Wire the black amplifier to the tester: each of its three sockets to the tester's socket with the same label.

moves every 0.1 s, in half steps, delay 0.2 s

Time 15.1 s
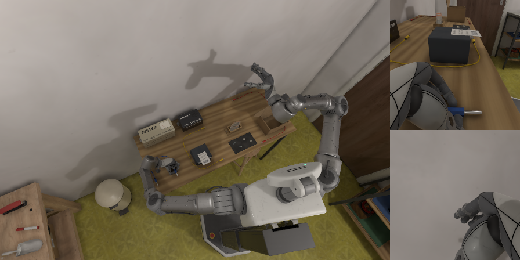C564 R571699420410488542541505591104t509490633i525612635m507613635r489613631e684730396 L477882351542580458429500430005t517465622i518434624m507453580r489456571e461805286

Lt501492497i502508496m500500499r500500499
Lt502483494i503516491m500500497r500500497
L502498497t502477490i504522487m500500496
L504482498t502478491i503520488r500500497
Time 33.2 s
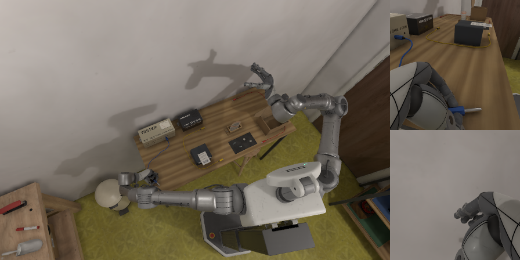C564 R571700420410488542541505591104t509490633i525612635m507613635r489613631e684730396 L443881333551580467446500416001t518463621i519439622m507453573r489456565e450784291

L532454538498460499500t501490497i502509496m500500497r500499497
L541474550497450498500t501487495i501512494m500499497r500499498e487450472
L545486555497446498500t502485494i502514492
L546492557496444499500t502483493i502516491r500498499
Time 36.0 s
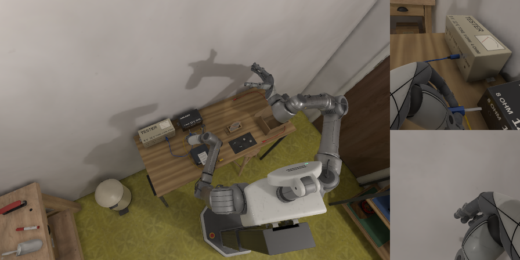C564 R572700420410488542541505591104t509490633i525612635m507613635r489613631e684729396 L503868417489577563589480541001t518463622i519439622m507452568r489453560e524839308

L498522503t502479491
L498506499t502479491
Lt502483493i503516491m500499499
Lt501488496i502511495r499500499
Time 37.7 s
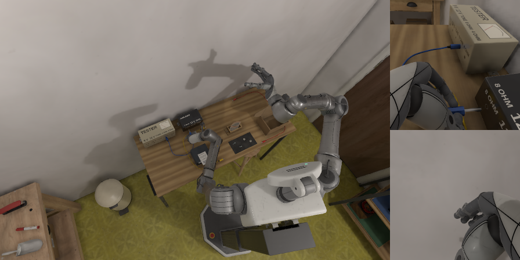C564 R572699420410488542541505591104t509490633i525612635m507613635r489613631e684729396 L503874421485578560585479548002t517463622i519438623m507451567r488453559e528837317

L496498507497492498500
L496498507
L496498509498498499500
L494498508
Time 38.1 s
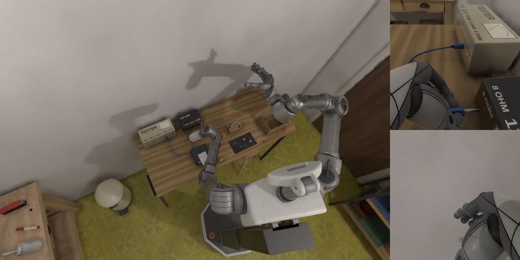C564 R572700420410488542541505591104t509490633i525612635m507613635r489613631e684729396 L502875423482581555580480557002t517463622i519438623m507451567r488453559e530834323

L494498508
L494498508
L494498508
L494496508
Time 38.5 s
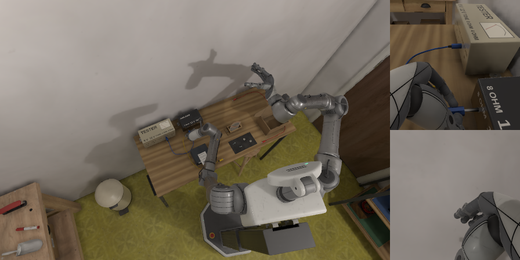C564 R572699420410488542541505591104t509490633i525612635m507613635r489613631e684729396 L501875425481582554579480558002t517463622i519438623m507451567r488453559e530833326

L494498508t501490496i502510495r501500501
L494498508t501488496i502513494
L493498510t501485494i503515492r500500501
L493498510t501483493i503517491
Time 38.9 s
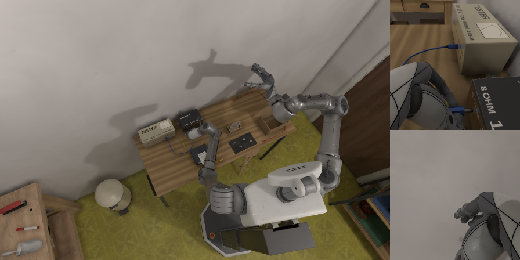C564 R572699419410488542541505591104t509490633i525612635m507613635r489613631e684729396 L500875427481582554579480558002t517463622i519438623m507451567r489453559e530832328

L494498508t502481492i504518489
Lt502479491i503520488
Lt502479491
Lt502479492
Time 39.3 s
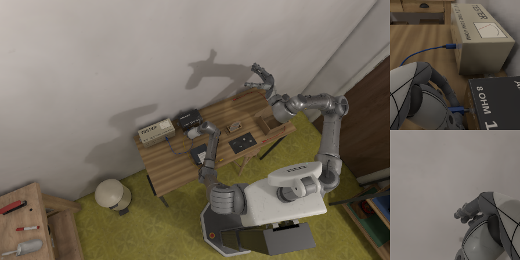C564 R572699419410488541541505591104t509490633i525612635m507613635r489613631e684729396 L499875428481582554579480558001t518463621i521439622m507451567r489453560e530831329

Lt502479492
L494498506t503472487i505525483m500501501
L493498510502502501500t504467483i506529478
L491498513502506501500t504466482i506530478
L489498517500506500500t504467482
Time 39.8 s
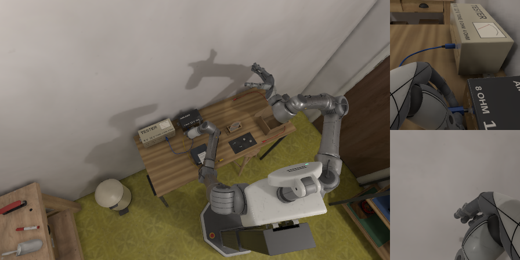C564 R572699419410488542541505591104t509490633i525612635m507613635r489613631e684730396 L499875429482582555579480557001t518463621i520439622m507451568r489453560e530831330

L489498517500506500500t504467482
L489498517500506500500t504467483i507530478
Lt504467483
L493496507t504467483i507530479
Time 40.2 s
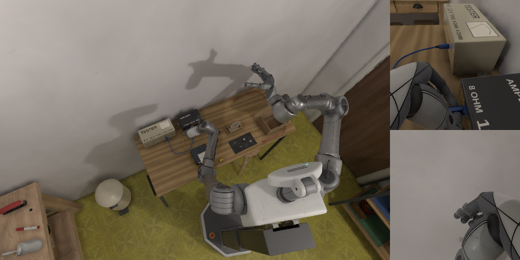C564 R572699419410488541541505591104t509490633i525612635m507613635r489613631e684730396 L498875431484582555582480554000t518462621i519439622m507452568r489453560e528830330

L496498502t504467483
L498498499t504467482e491500499
L501498496t504467482e491500499
Lt504467482e496498502
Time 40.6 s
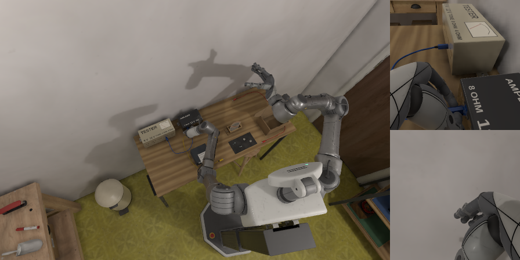C564 R572699420410488542541505591104t509490633i525612635m507613635r489613631e684730396 L498875431484581556583480553000t518462621i519439622m507452568r489453560e528831330

Lt504467482
Lt504467482
Lt503470485i506527482m500499499r500500499
Lt502482493i504517491
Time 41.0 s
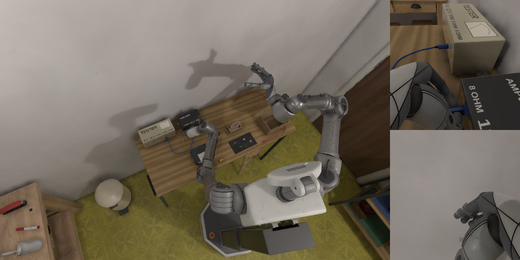C564 R572699420410488542541505591104t509490633i525612635m507613635r489613631e684730396 L498875431484581556583480553000t518462621i519439622m507452568r489453560e527831329

Lt500497499i500503499m500501500r500500501
L499498497t500501500i500500499m500501501r500500501
Li500500499
Lt500500499i500500499
Lt500500499i500499500
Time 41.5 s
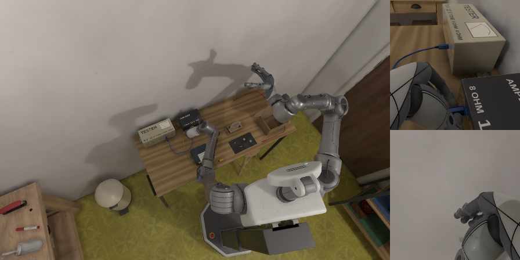C564 R572699420410488541541505591104t509490633i525612635m507613635r489613631e684729396 L498875431484582556583480553003t517464622i519438622m507452568r489453561e527831329

Lt500503499i500497500
hold
hold
Lt500500501i499498501m500501504r500502504
L499492497t500500501i499497501m500501507r500501505
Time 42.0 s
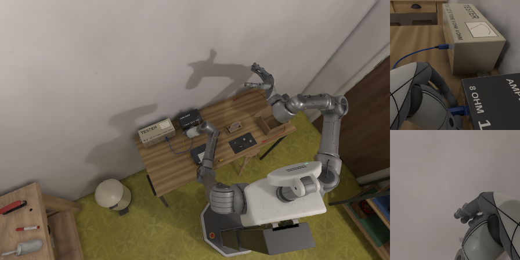C564 R572699420410488542541505591104t509490633i525612635m507613635r489613631e684729396 L498875431484582556583480553007t517467621i519435622m507452568r489453561e527831329

L502476494m500502508r500501506
L507462490500504500500m500500507r500501506
L514450486502508501500m500500505
L520452485501516503500r501502504
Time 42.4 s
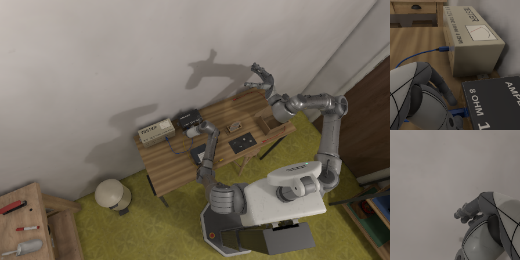C564 R572699420410488541541505591104t509490633i525612635m507613635r489613631e684729396 L499872430485582556583480552008t517467622i518432623m507454576r489455566e527831329

L525470488500526507500
L529488493501534510500
L531498497502538508500e464506471
L533502498500538507500e447500474
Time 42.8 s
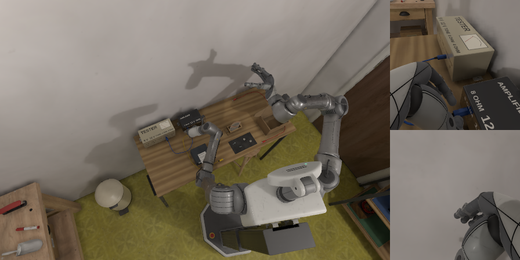C564 R572699420410488541541505591104t509490633i525612635m507613635r489613631e684729396 L504864428490581558590483539008t517467622i518431623m507454579r490457571e526833324

L529504496500538507500e456500475
L531504497500538507500e477506473
L532502495502538508500
L532502495502538508500
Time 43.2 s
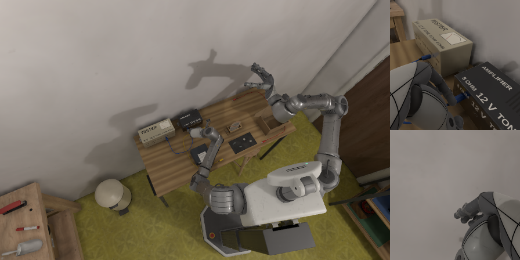C564 R572699420410488541541505591104t509490633i525612635m507613635r489613631e684729396 L511865428502581559599489513008t517467622i518431623m507454579r490457571e517835317

L531500497502538508500
L530502498500536507500
L527502499500532507500
L524502497501528506500
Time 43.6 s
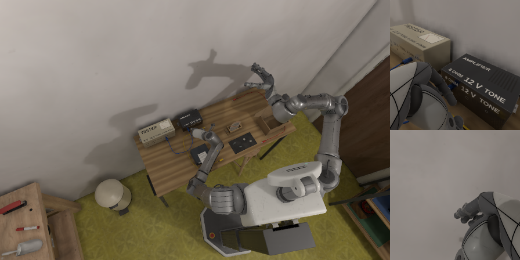C564 R572699420410488541541505591104t509490633i525612635m507613635r489613631e684729396 L518866427512581557599496485008t517467622i518431623m507454579r490457571e513836311

L517500497502520504500e476492496
L511500498501514503500
hold
hold
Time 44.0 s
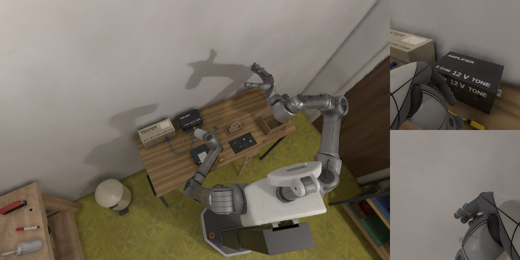C564 R572699420410488541541505591104t509490633i525612635m507613635r489613631e684729396 L523866427519582555595500467008t517467622i518431623m507454579r490457571e508835309

hold
L504508508t499504500i499496500
L509518518
L513530531
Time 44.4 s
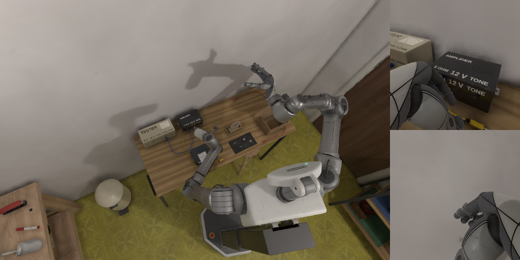C564 R572699420410488542541505591104t509490633i525612635m507613635r489613631e684729396 L523867427520582554594500466009t517467622i518431623m507454579r490457571e507834309

L514538536
L512540532
L509536526
L505530513
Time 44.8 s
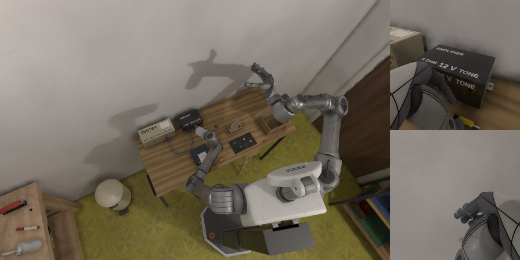C564 R572699420410488542541505591104t509490633i525612635m507613635r489613631e684729396 L526874434520582554594500466014t516471622i518427623m507454580r490457571e511834314

L504524505
L500518500
L501514498e499496509
L501508498
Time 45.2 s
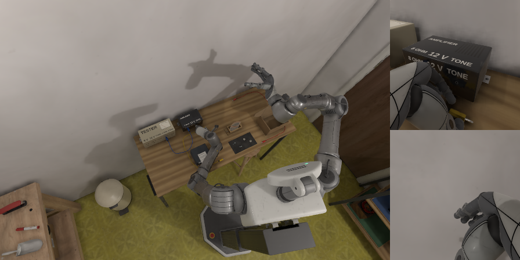C564 R572699420410488542541505591104t509490633i525612635m507613635r489613631e684729396 L527881437520582554594500466014t516471622i518427623m507454580r490457571e514834317

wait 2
L499502497t500497501i500503501
Lt501496501i501504501
Li501504500
L498502499t501495500i501505500
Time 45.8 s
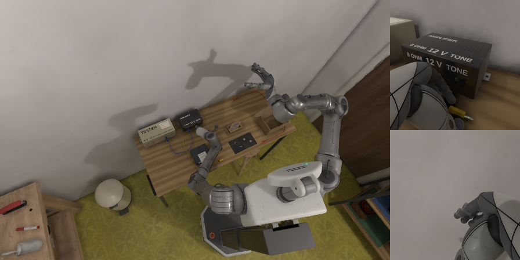C564 R572699420410488542541505591104t509490633i525612635m507613635r489613631e684729396 L527882438520582554594500466014t516471622i518428623m507454580r490457571e514833318

Lt501495500i500505500
Li500505500
L499500497t501496500i500505500
Lt501496500i500502500
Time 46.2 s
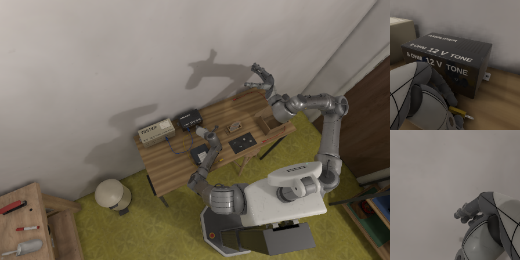C564 R572699420410488542541505591104t509490633i525612635m507613635r489613631e684729396 L527882438520582554594500466005t517465622i519434624m507454580r490457571e514833318

Lt501495499i501505498
Lt501487495i502513493m500499498r500499497
Lt502479491i504521488m500500496r500500497
Lt502480492i504519490r500500497
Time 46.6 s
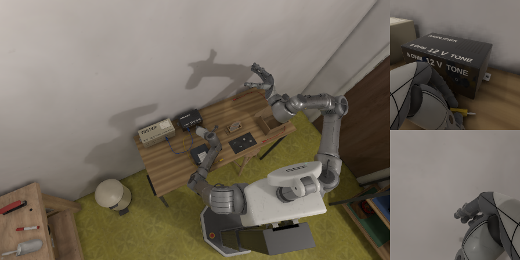C564 R572699420410488542541505591104t509490633i525612635m507613635r489613631e684729396 L527882438520582554594500466001t518462622i519436624m507454580r490457571e514833318

Lt501487495i502511495m500500497r500500497
Lt500490496i501508497m500500497r500500497
Lt501488495i502510495m500500497r500500497
L499498497t502484493i503513493m500500497r500500497
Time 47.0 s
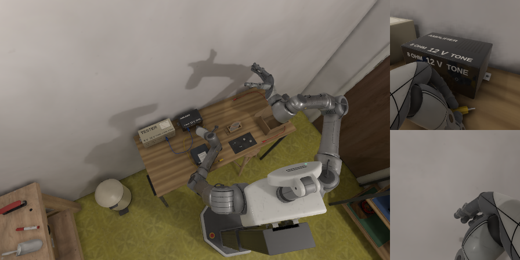C564 R572699420410488541541505591104t509490633i525612635m507613635r489613631e684729396 L527882437520582554594500466000t518460622i519440622m507453575r490457568e514833318

L501486496t502482492i503515492m500500497r500499497
L502470494t502483492m500500497r500499497
L502456489499494497500t501489496i499509496m500500497r500499497
L502454487498488496500t501492497i500507497m500499497
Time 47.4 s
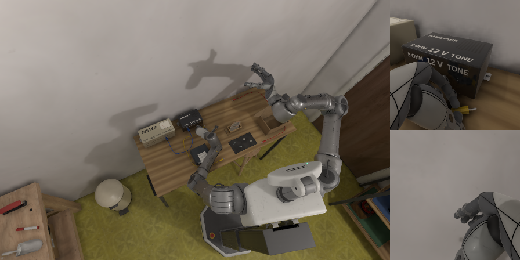C564 R572699420410488541541505591104t509490633i525612635m507613635r489613631e684729396 L527882437520582554594500466000t518460622i522440622m507453572r490456564e514834318

L502464489497478493500t501491496i501508496r499499499
L500478493496472492500t501488495i501511495m500498499r499498499e529500522
L499490494496468492500t501486494i502513493e523494530
L495498497496466492500t502483493i503515492e517488536
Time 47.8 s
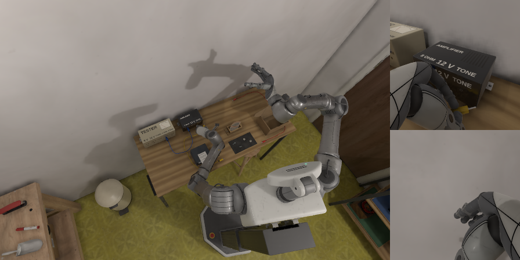C564 R572699420410488541541505591104t509490633i525612635m507613635r489613631e684729396 L527873435517582554597497474000t518460622i520440622m507452568r489455561e516834317

L495502497496466492500t502481491i503516490
L495502497494466491500t502479490i504518489
L496502495494466491500t503480490
L495502497494466491500t503478490i503520488
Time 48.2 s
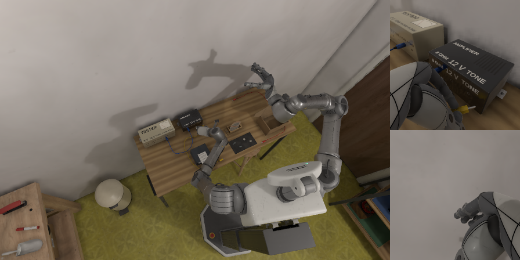C564 R572699420410488542541505591104t509490633i525612635m507613635r489613631e684729396 L526873435509583555599490498000t518460622i520440622m507451568r489453560e521833323

L495502497496466492500t503478490e530486535
L495502497496468492500t503481492i504518490
L495500497496470492500t502482492
L498500496496474492500t502484493i503515492
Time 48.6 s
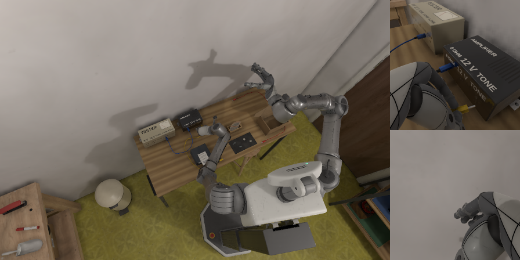C564 R572699420410488542541505591104t509490633i525612635m507613635r489613631e684729396 L525874434501585553596483524000t518459622i519440623m507451568r489453560e528831328

L497500498496482495500t501489496i502510495m500500499
L497500498498488496500t501491496i502509495
Lt501491496
L499498497500498500500t501490496
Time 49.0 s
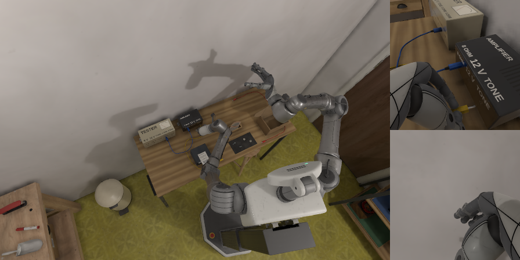C564 R572699420410488542541505591104t509490633i525612635m507613635r489613631e684729396 L524874434496586551589479542000t518460622i519440623m507451567r489453560e533829333

hold
hold
hold
L499496502498496499500
L498496503497492498500
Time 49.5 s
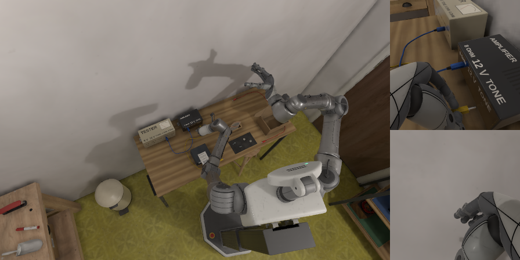C564 R572699420410488541541505591104t509490633i525612635m507613635r489613631e684729396 L524874434495586550587479544000t518460622i520440623m507451567r489453560e534829334

L498496506497490498500
L497496505497492498500
L496496507498494499500
L494498506
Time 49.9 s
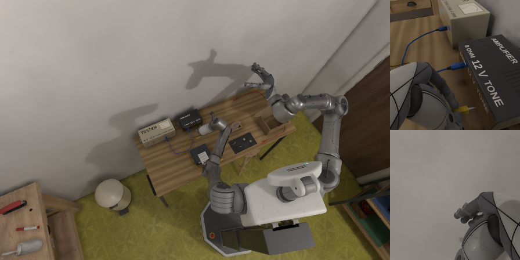C564 R572699420410488542541505591104t509490633i525612635m507613635r489613631e684729396 L523874435494587548585479549000t518460622i520440623m507451567r489453560e536827337

L496498507
L494496508
L494498506
L494498506
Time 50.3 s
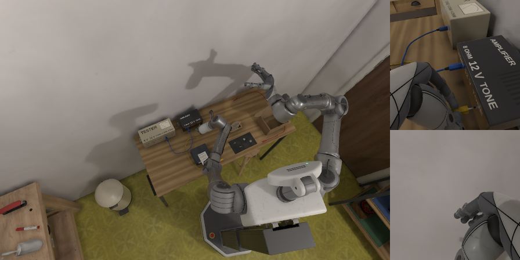C564 R572699420410488542541505591104t509490633i525612635m507613635r489613631e684729396 L522874437493588547583479551000t518460622i520440623m507451567r489453560e536825339

Lt502488495i502511494m500500501
Lt502485494i502513493
Lt503483493i503515492
Lt503481492i504517490
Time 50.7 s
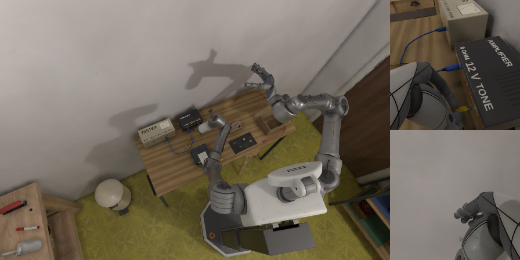C564 R572699419410488541541505591104t509490633i525612635m507613635r489613631e684729396 L522874438493588547583479551000t518460622i520440622m507451567r489453560e536824341

Lt503479490i504519488
Lt503478490i504520488
Lt503474487i505523484
L495500504500502500500t505467482i507529478
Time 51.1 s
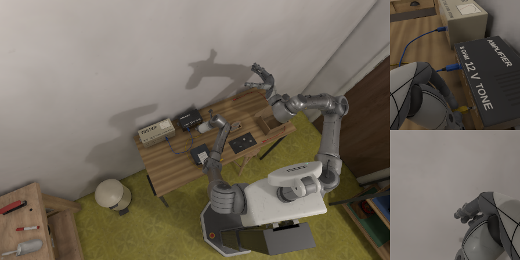C564 R572699420410488542541505591104t509490633i525612635m507613635r489613631e684729396 L522874438493588547583479551000t518460622i519440622m507451568r489453560e536824341

L493500507500506500500t505466480i507530476
L491500506500508500500t505466480
L491498506500506500500t505466480i508531476
L489498509500504500500t505466481
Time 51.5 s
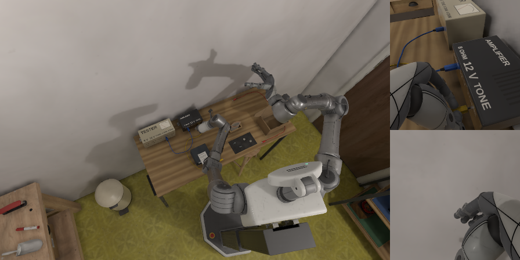C564 R572699420410488542541505591104t509490633i525612635m507613635r489613631e684729396 L522874439494588547584479549000t518459622i519440623m507451568r489453560e536824341

L488498514t505466481
L486498517t505466480
L487498520t505466480
L492498509t505466479
